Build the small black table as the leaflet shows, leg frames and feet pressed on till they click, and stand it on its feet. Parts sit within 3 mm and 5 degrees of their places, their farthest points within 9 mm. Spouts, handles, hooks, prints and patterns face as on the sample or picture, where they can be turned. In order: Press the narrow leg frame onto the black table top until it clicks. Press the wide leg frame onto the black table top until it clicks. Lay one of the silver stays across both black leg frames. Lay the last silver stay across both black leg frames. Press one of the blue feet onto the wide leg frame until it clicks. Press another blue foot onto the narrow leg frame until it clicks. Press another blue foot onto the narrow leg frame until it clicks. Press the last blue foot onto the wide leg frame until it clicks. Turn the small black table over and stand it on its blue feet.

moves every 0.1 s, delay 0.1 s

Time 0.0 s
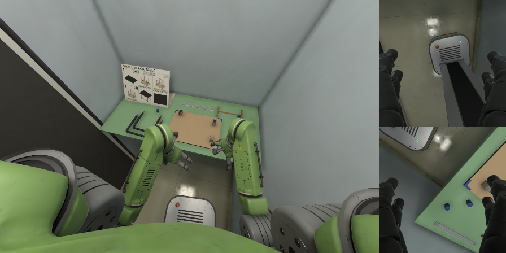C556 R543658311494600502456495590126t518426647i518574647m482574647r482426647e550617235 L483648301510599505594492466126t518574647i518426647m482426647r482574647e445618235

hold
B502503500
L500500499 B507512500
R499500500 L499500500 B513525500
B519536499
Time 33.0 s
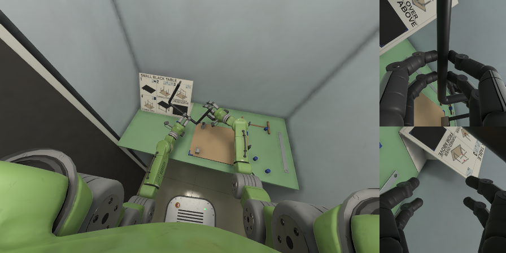C556 R531661391440533573463408511067t518458646i518542647m482542646r482459647e556637270 L497663379550502586536409481010t518512646i518487644m482487644r482512646e452645250

R506513487490486489500 L520504496497519499500
R508513486490486489500 L519505495496519499500
R510513485490486489500 L518506493494519500500t500470481i500539476m500538478r500460470
R511512484490487489500 L516506492494519501500
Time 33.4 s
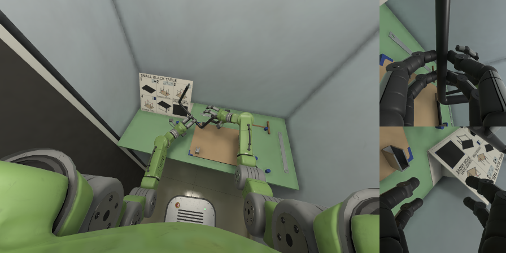C556 R533667386434549556449415513067t518458646i518542647m482542646r482459647e559633276 L506666376570504571529407476010t518511646i518485645m482486645r482512645e453644258

R512512484490487488500 L514506492493519501500
R514512484489487488500 L513506491492518501500
R516511484489488488500 L512507491492517503500
R517510483489489488500 L510508491492517504500
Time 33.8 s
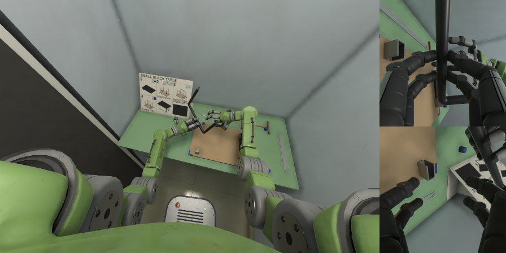C556 R539674379435569532431429513067t518458646i518542647m482542646r482459647e562627283 L515670371589512545523405480010t518511646i518485645m482486645r482511645e453642268

R516508484490490489500 L508508490491517504500
R515506487491491490500 L506508489490517504500
R511504490494494493500 L505508489490516505500
R506502493496496496500 L503508490490516506500
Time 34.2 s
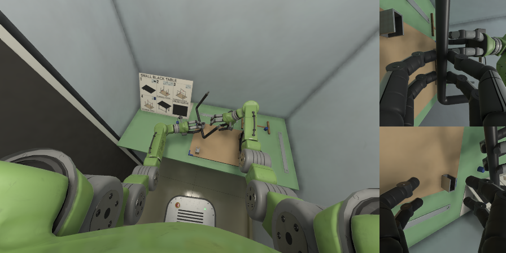C556 R546679372443582512419442512067t518458646i518542647m482542646r482459647e563622289 L519675366596522519524404487010t518511646i518485645m482486645r482511645e454639280

L502507490491515507500
L501506491492513506500
R499499499500500499500 L500504493494509505500
L500501495496506503500
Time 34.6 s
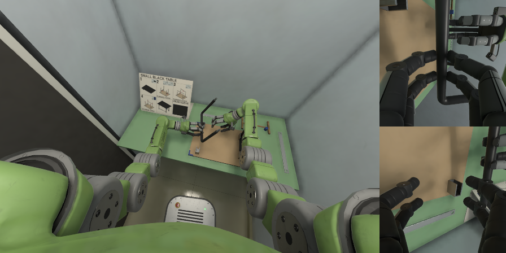C556 R548680370446584507417446511067t518458646i518542647m482542646r482459647e564621290 L520679361595532495531405494010t518511646i518485645m482486645r482512645e455633291

R500499498
R500499498 L499498498500501500500
hold
hold
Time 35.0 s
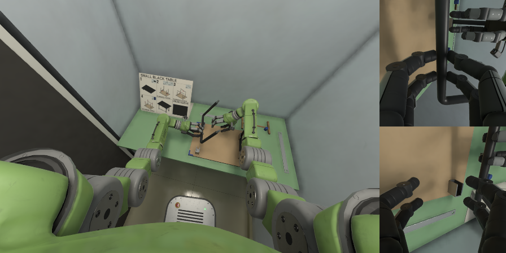C556 R548680370447584507416446511067t518458646i518542647m482542646r482459647e563621290 L520680360593534488534406496010t518511646i518485645m482486645r482512645e456631295

R494497499t500503500i500497500m500497500r500503500
R487495500t500505500i500495500m500495500r500505500
R477492502499500499500t500505500i500495500m500495500r500505500
R468490503499500498500t500505500i500495500m500495500r500505500
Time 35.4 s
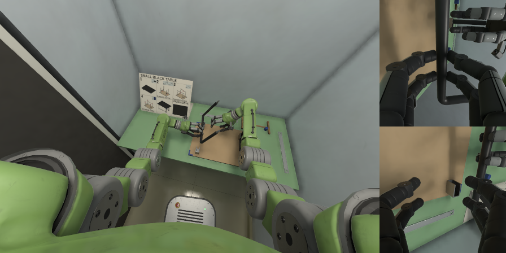C556 R546679370447584507416446511063t518461646i518540647m482540646r482461647e562621290 L520680360593534488534406496010t518511646i518485645m482486645r482512645e455631295

R463489503499500498500t500505500i500495500m500495500r500505500
R463491502t500505500i500495500m500495500r500505500
R469496502499500499500t500505500i500495500m500495500r500505500
R476503501t500504500i500495500m500495500r500505500
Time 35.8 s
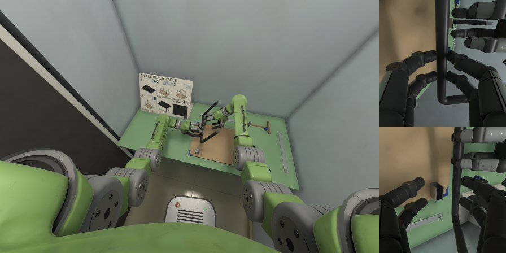C556 R532675372449586506415449512051t518467646i518534647m482534646r482466647e556620291 L520680360593534488534406496010t518511646i518485645m482486645r482512645e456631295

R484508500t500504500i500495500m500495500r500505500
R490510500t500504500i500495500m500495500r500505500
R494507500t500504500i500495500m500495500r500505500
R497504499t500504500i500495500m500495500r500505500
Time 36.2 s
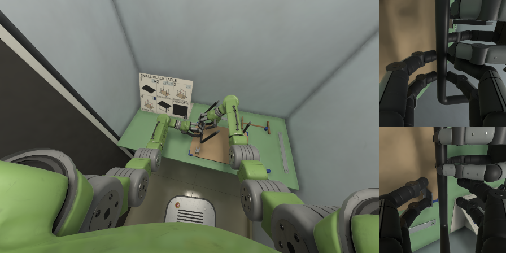C556 R524678373449586505415449512040t518472646i518528647m482528646r482472647e553620293 L520680360593534488534406496010t518511646i518485645m482486645r482512645e456631295

Rt500504500i500495500m500495500r500505500
R499500498t500504500i500495500m500495500r500505500
Rt500504500i500495500m500495500r500505500
R500499498t500504500i500495500m500495500r500505500
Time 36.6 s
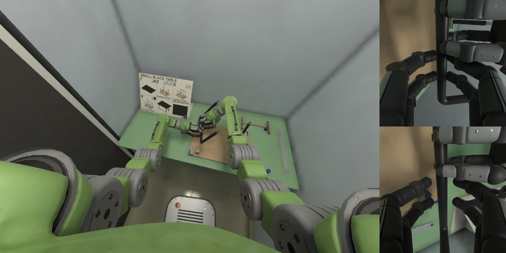C556 R523680373449586505415449512029t518477646i518522647m482522646r482478647e552620293 L520680360593534488534406496010t518511646i518485645m482486645r482512645e456631295

Rt500504500i500495500m500495500r500505500
Rt500504500i500495500m500495500r500505500
Rt500504500i500495500m500495500r500505500
Rt500504500i500495500m500495500r500505500
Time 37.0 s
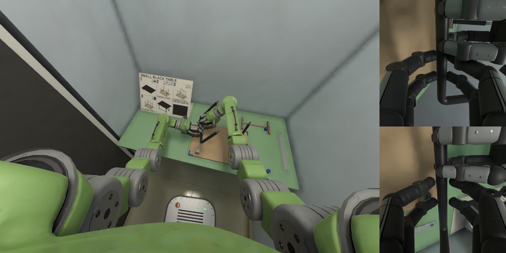C556 R523680373449586505415449512018t518482646i518517647m482517647r482484647e552620292 L520680360593534488534406496010t518511646i518485645m482486645r482512645e456631295

Rt500504500i500495500m500495500r500500499
Rt500505498i500491497m500492497r500509496
Rt500516492i500475487m500476487r500526487 Lt500471482
Rt500527485i500463476m500463476r500539476
Rt500529483i500460472m500460473r500542472
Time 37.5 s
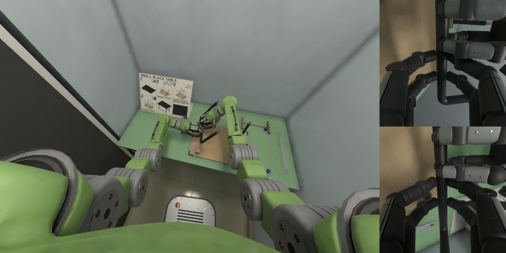C556 R523680373449586505415449512010t518486646i518512646m482512646r482487646e552620292 L520680360593534488534406496010t518511646i518485645m482486645r482512645e456631295

Rt500528484r500541473
Rt500527484
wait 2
R500499499500500497500 L500499499t500484493i500522491m500521492r500477488
R499498499500500493500 Lt500501500i500501500m500501500r500499500
R498498499499500488500 Li500499500m500499500r500501500
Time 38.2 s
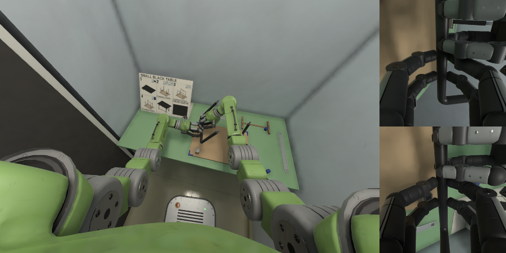C556 R523680373452588505413452512009t518487645i518512646m482512646r482487646e552620293 L520680360593534488534406496011t519512646i518485646m482485646r482512646e456631295

R497497499498500484500 Lt500501500i500499500r500501500
R496497499498500481500 Lt500501499i500499499m500499499r500501499
R496497499499500480500 L499499498t500502499i500499499m500499499r500502499
R497497499499500480500 L495497499t500510500i500492500m500492500r500510500
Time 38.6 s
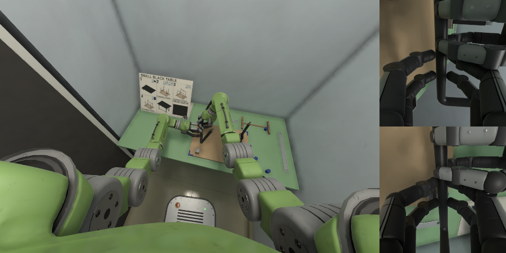C556 R523680373474597502404474513009t518487645i518512646m482512646r482487646e546618294 L520680360593534488534406496016t519514646i518481646m482482646r482514646e456631295

R498497499498500482500 L489495500t500510501i500491500m500490500r500510501
R498497499498500486500 L478491501t500508501i500493501m500492501r500508501
R498498498499500491500 L468487502i500499501m500498501
R499501495500502495500 L459483504501499502500
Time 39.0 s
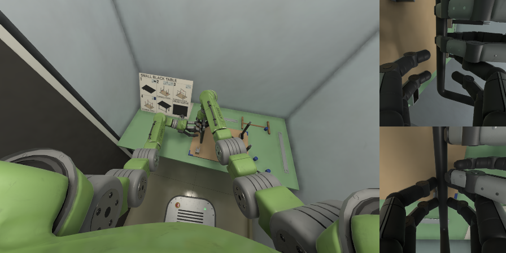C556 R522680373497600500401497513009t518487645i518512646m482512646r482487646e539615297 L513678361593534488534406496034t519524646i518474646m482473646r482523646e454631294

R499505491500504498500 L456481504502498505500m500502500r500501500
R498509486500505500500 L456479505503496508500
R497512484500506501500 L457477506503494511500
R498512485500506501500 L459476507504492514500
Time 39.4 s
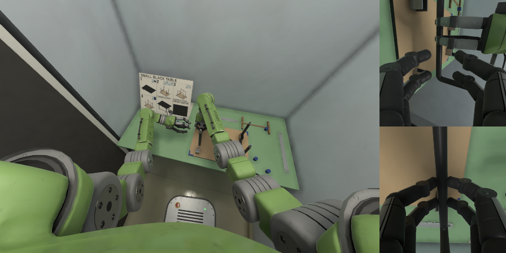C556 R522683369500600500402500519009t518487645i518512646m482512646r482487646e538617294 L494670364591542494542409495033t519524646i518475647m482475646r482524646e448631292

R499508490500505500500 L461474509505491515500
R499504494 L462474510506490516500
L462474511506490516500
L462474511505490516500
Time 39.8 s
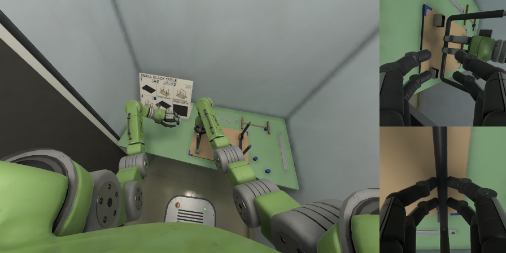C556 R521687366500600500403500525009t518487645i518512646m482512646r482487646e538620291 L477660369579561511561421496033t519524646i518475647m482475646r482525646e444630287

L462474511505491517500
L462474510505490517500e495494504
L463473510506490516500e495494505
L464474510506490516500e495493506
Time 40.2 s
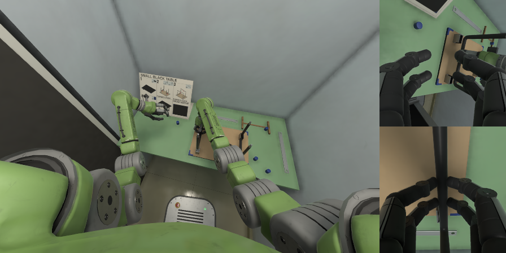C556 R521687366500600500403500525009t518487645i518512646m482512646r482487646e538620291 L462651374562575524577436500033t519525646i518475647m482475646r482525646e442627287

L464473511506491516500e496491508
Re500498502 L463474511505490517500e496492511
R501498499 L464474511505490516500
L468478509505491515500
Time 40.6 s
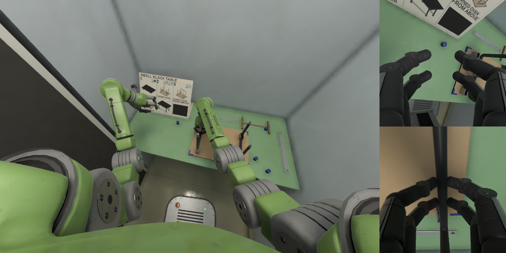C556 R521686366500600500403500525009t518487645i518512646m482512646r482487646e538620291 L443639380536585540590458508033t519525646i518475647m482475646r482525646e440623290

L472480508504493513500
L481486505503495509500
L488490502502496506500
L495496500
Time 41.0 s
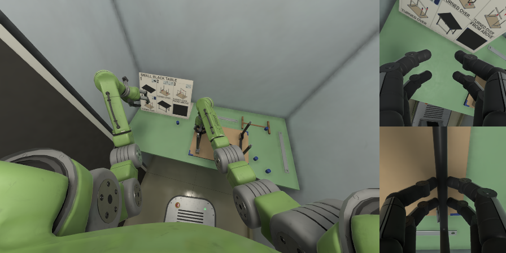C556 R521686366500600500403500525009t518487645i518512646m482512646r482487646e538620291 L432632384518587547595472515033t519525646i518475647m482475646r482525646e439620293

hold
hold
L502498498501500501500
Rm500461472r500539474
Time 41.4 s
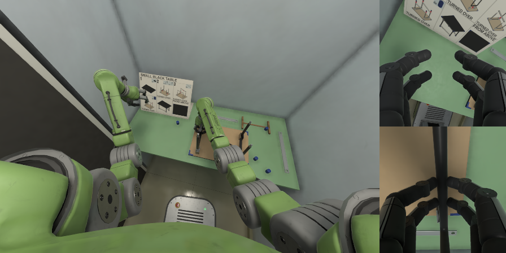C556 R521686366500600500403500525009t518487645i518512646m482512646r482487646e538620291 L431631384516587547595473516033t519525646i518475647m482475646r482525646e439620293

L501499498500500500500
hold
hold
hold
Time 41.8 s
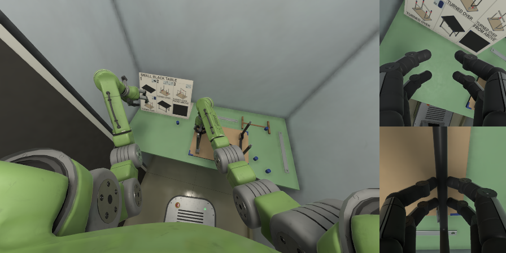C556 R521686366500600500403500525009t518487645i518512646m482512646r482487646e538620291 L431631384516587548595474516033t519525646i518475647m482475646r482525646e439620293

hold
L502498498
R502497498
L502499498
hold
R501498499
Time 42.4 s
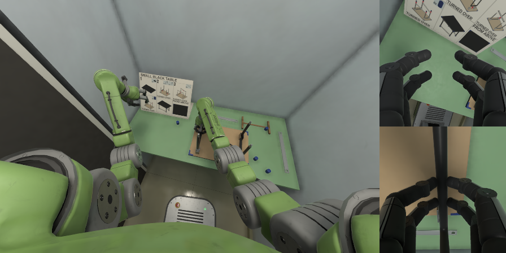C556 R521686366500600500403500525009t518487645i518512646m482512646r482487646e538620290 L431631384516587548595474516033t519525646i518475647m482475646r482525646e439620293

hold
R501500499
R502503498500500501500
R503507498499500502500
R503511497499500502500
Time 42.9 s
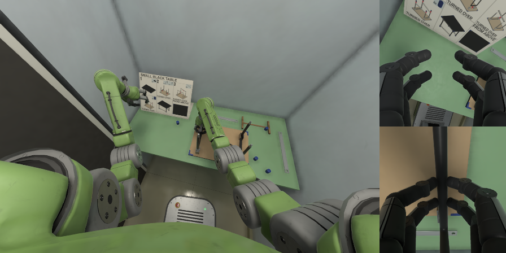C556 R521687366500600500403500525009t518487645i518512646m482512646r482487646e539620291 L431631384516587548595474516033t519525646i518475647m482475646r482525646e439620293

R502513498
R501513498500500501500
R501514499
R501516499
